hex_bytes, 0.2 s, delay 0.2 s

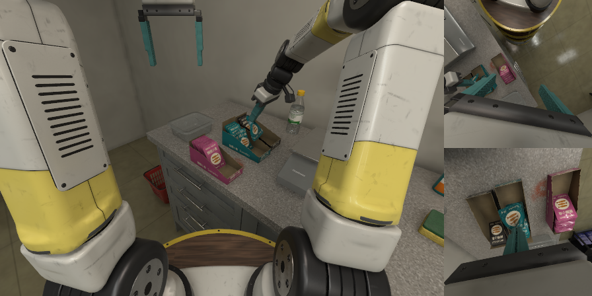R 122 344 705, -31 90 30, -69 0 -72, 2. L -118 104 547, 0 100 0, -100 0 -2, 110. Camera 509, 0 57 82, 100 0 0

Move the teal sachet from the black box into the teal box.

83A801957800800800FD9800800800800800800000
